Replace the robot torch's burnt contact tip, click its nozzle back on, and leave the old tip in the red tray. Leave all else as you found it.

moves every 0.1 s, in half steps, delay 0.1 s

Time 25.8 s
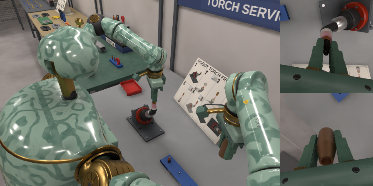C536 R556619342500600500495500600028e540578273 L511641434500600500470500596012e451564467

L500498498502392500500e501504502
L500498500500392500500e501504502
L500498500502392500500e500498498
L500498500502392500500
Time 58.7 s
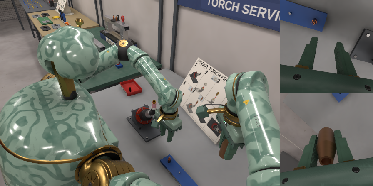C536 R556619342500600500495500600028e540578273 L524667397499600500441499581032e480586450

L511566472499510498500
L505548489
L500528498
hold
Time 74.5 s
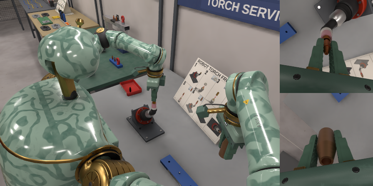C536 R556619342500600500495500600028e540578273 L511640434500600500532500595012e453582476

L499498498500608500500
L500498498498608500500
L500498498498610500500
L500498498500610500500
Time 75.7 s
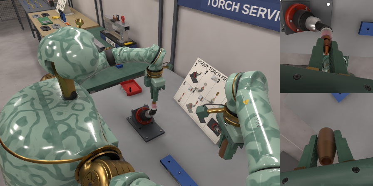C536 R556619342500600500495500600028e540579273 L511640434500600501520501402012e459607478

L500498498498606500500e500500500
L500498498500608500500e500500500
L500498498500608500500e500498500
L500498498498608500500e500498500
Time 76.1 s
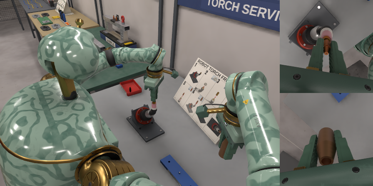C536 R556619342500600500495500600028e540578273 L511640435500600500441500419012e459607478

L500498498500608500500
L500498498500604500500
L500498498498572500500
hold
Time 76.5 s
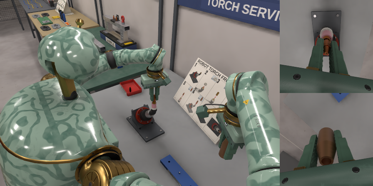C536 R556619342500600500495500600028e540579273 L511641435500600500403500475012e459610477

L500498498500504500500
hold
L500498498500500500514
hold
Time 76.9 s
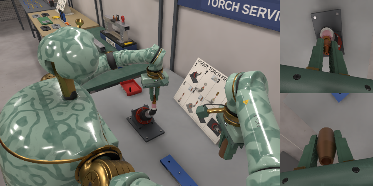C536 R556619342500600500495500600028e540579273 L511641435500600500402500481012e460611477

hold
hold
L498500500500496500500
L498500500500462500500
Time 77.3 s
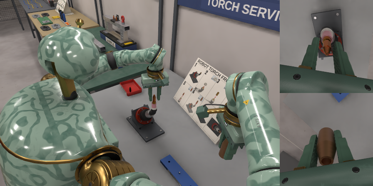C536 R556619342500600500495500600028e540579273 L511640434500600500402500480026e460611477

L498498500500418500500
L498498500500396500500
L498500500500392500500
L498500500500392500500
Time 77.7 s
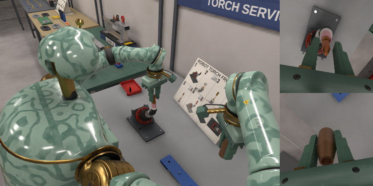C536 R556619342500600500495500600028e540579273 L511640434500600500432500427026e458605478

L498498500500392500500
L500498500500392500500
L498498500500394500500
L498498500502394500500
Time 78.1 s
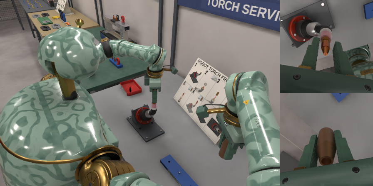C536 R556619342500600500495500600028e540579273 L512641434500600500509500400026e456595479

L500498500502392500500
L500498500500392500500
L498498500500392500500
L498498500502392500500
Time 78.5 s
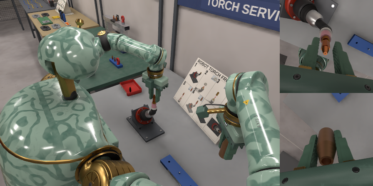C536 R556619342500600500495500600028e540579273 L512640434500600500580500440026e454586477

L498498500502392500500
L498498500500394500500
L498498500500392500500
L498498500502392500500
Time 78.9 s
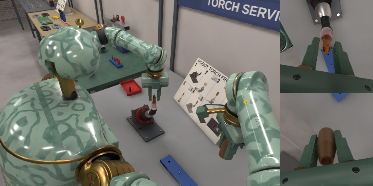C536 R556619342500600500495500600028e540579273 L512640434500600500598500519026e453577474

L498498500502394500500
L500500500500392500500
L500500500500392500500
L500498500502392500500e497468479
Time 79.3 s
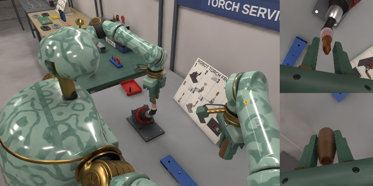C536 R556619342500600500495500600028e540579273 L512640434500600500542500591026e451566468

L498496500502392500500e498486489
L498498500502394499500e498500501
L498500500500392498500e498498500
L498500500500392500500e499496498
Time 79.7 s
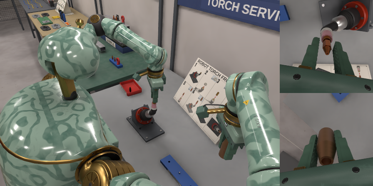C536 R556619342500600500495500600028e540579273 L512640434500600500471500596026e451564467

L498498500500392500500e500500500
L500498500500392500500e502502500
L500500500500392500500e501496496
L498500500502394500500
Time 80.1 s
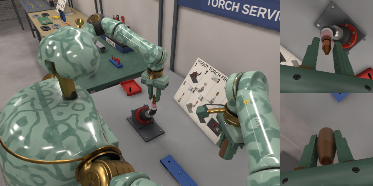C536 R556619342500600500495500600028e540578273 L512640434500600500409500542026e451564467

L498498500502396500500
L499496498500428498500
L498498500500472498500
hold
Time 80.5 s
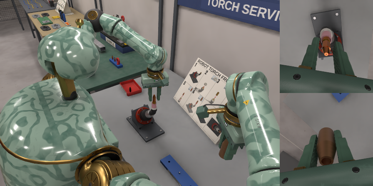C536 R556619342500600500495500600028e540578273 L512640434500600500402500481026e451558461

L500500500500502500474
hold
hold
hold
L500498498500504500500
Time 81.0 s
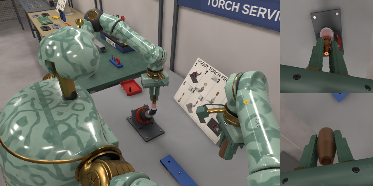C536 R556619342500600500495500600028e540579273 L512640434500600500402500481012e451558461

L499498498500538500500
L499498498498582500500
L499498498498602501500
L499498498498608500500
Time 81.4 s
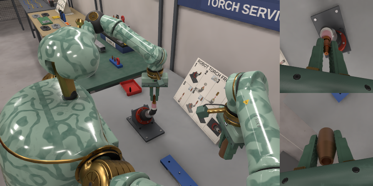C536 R557619342500600500495500600028e540579273 L512640434500600500401500512012e451561465

L500498498498610500500
L500498498498610501500
L500498498498608501500
L500498498498608501500
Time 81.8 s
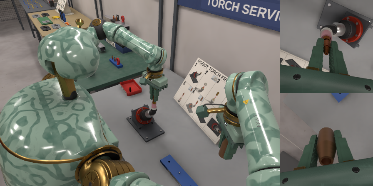C536 R556619342500600500495500600028e540579273 L511640434500600500442500581012e452571472

L500498498498608500500
L500498498498610500500
L500498498498610500500
L500498498498610500500
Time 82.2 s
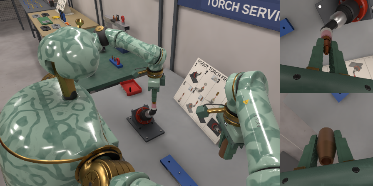C536 R556619342500600500495500600028e540579273 L511640434500600500521500598012e453580476

L501498496500608500500
L501498496498608500500
L500498498498610500500
L500498498498610500500
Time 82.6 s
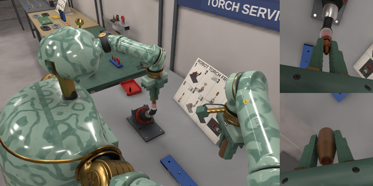C536 R556619342500600500495500600028e540579273 L511641435500600500591500540012e455592478

L500498498498610500500
L501498496498608500500e513544499
L501498496498610500500
L501498496498610500500
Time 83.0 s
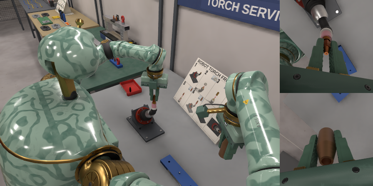C536 R556619342500600500495500600028e540579273 L511641435500600501595500469012e457599479

L500498498498610500500
L500498498498608500500
L500498498498610500500e505516497
L500498498498610500500e500500500
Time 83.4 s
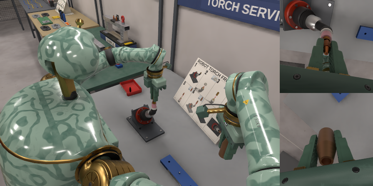C536 R556619342500600500495500600028e540579273 L511641435500600500531500405012e459607478

L500498498500608500500e500498500
L500498498500608500500e500500500
L500498498498608500500e500500500
L500498498500610500500e500500500
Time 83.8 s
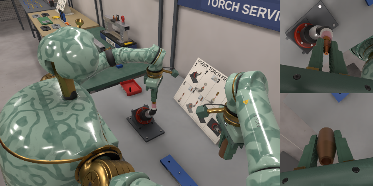C536 R556619342500600500495500600028e540578273 L511641434500600500459500409012e459607478

L500498498500610500500
L500498498500606500500
L500498498500570500500
L500498498500528500500
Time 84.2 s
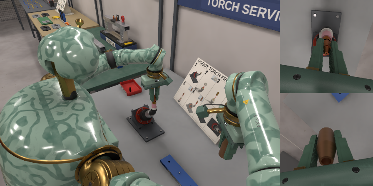C536 R556619342500600500495500600028e540578273 L511641434500600500405500469012e460610477

hold
hold
L500498498500498500515
L500498498500498500513
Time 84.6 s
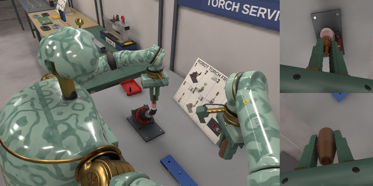C536 R556619342500600500495500600028e540578273 L511641434500600500402500481012e460611477

hold
hold
L498500501500482500500
L498500500500440500500
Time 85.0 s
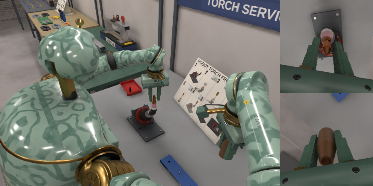C536 R556619342500600500495500600028e540578273 L511641434500600500402500478025e460611477

L498498500500406500500
L498498500500392500500
L498498500500392500500
L500498500500392500500
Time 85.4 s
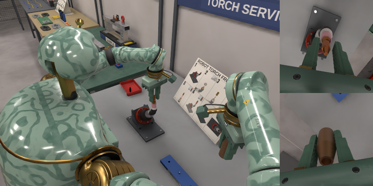C536 R556619342500600500495500600028e540578273 L511641434500600500432500427025e458604478

L500498500500392500500e491466502
L498498500500392500500
L498500500500394500500
L498498500502392500500
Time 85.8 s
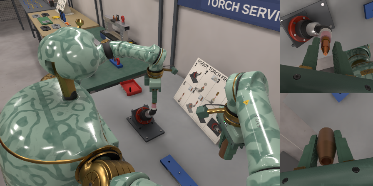C536 R556619342500600500495500600028e540579273 L512641434500600500509500400025e456596479

L498498500502392500500
L498498500500392500500
L498498500500394500500
L500498500502394500500
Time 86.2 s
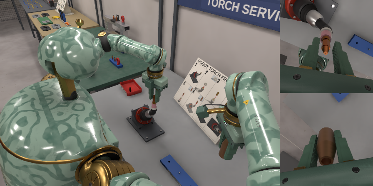C536 R556619342500600500495500600028e540579273 L511641434500600500580500440025e454586477

L500500500502392500500
L498498500500392500500
L498498500500390500500
L498498500502392500500
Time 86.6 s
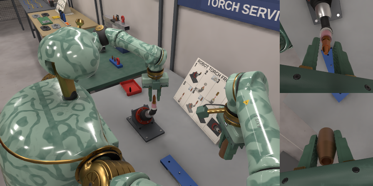C536 R556619342500600500495500600028e540579273 L512641434500600500598500519025e453577475

L498498500502392500500
L498498500500392500500
L498500500500392500500
L500498500502392500500e497468479
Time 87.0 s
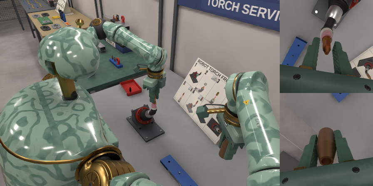C536 R556619342500600500495500600028e540579273 L512641434500600500552500586025e452568470

L500498500502390500500e498484489
L498498500500392498500e499494496
L498500500500394498500e498498500
L500498500500392500500e502502500
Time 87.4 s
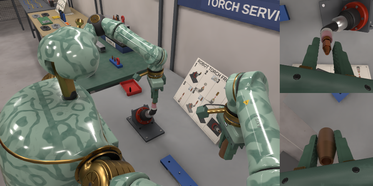C536 R556619342500600500495500600028e540578273 L512640434500600500471500596025e451564467

L500498500500392500500e501504502
L498500500502394500500e500498498
L498500500502392500500e499492494
L499498498500390500500
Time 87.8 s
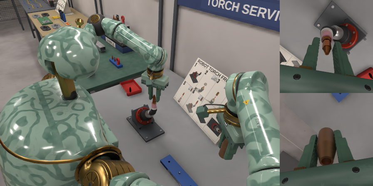C536 R556619342500600500495500600028e540578273 L512641434500600500410500543025e451564467

L498498500500410500500
L500498500500452498500
hold
L498498500500500500500
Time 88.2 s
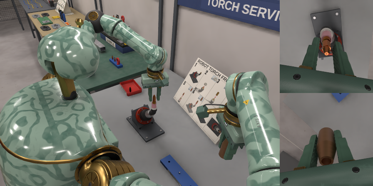C536 R556619342500600500495500600028e540578273 L512640434500600500402500481025e451559463

L498498500500502500475
hold
hold
hold
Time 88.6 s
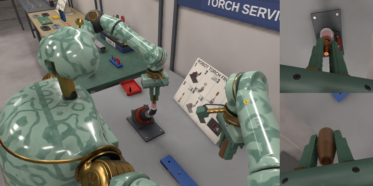C536 R556619342500600500495500600028e540578273 L512640434500600500402500481012e451559463

L498500500500518500500
L498500500500560500500
L500500500500594502500
L500500500498606501500
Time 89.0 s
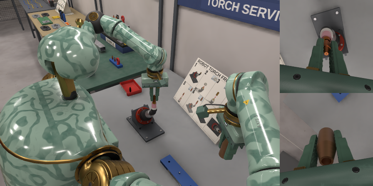C536 R556619342500600500495500600028e540578273 L512640434500600500400500502012e451561465

L500500498498610500500
L500500498500610500500
L500500498498608500500
L500500498498608501500
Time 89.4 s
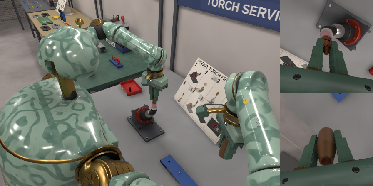C536 R556619342500600500495500600028e540578273 L511640434500600501434500575012e452571471

L500500498498608501500
L500500498498608500500
L500500498498608500500
L501500496498610500500
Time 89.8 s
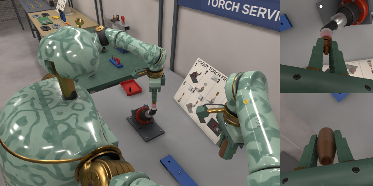C536 R556619342500600500495500600028e540578273 L511641434500600500511500599012e453580476

L501500496498608500500
L501500496498608500500
L501498496498610500500
L501498496498608500500
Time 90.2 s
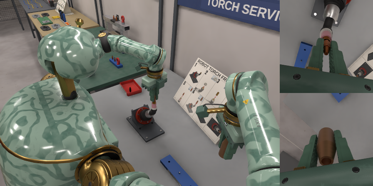C536 R556619342500600500495500600028e540578273 L511641435500600500582500558012e455589478

L501498496498608500500
L501498496498608500500e510548502
L501498496498608500500
L501498496498608500500
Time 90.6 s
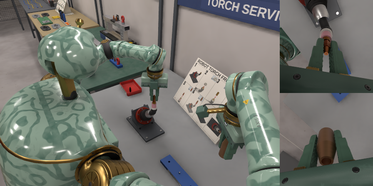C536 R556619342500600500495500600028e540579273 L511641435500600501598500478012e457599479

L499498496498610500500
L499498496498610500500
L499498496498608500500e502516499
L499500498498608500500e503500497
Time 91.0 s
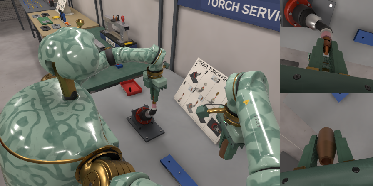C536 R557619342500600500495500600028e540579273 L511641435500600501549500413012e459607478

L499500498500608502500e500498500
L499500498500608502500e502500499
L499500498498610500500e500500500
L499500498500610500500e500498500
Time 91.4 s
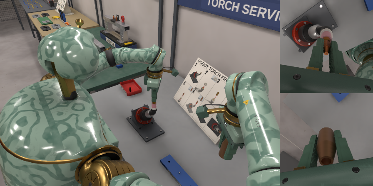C536 R556619342500600500495500600028e540579273 L511641434500600500469500405012e459607478

L498500500500608500500
L498500500500608502500
L500500500500592500500
L500500500500548500500
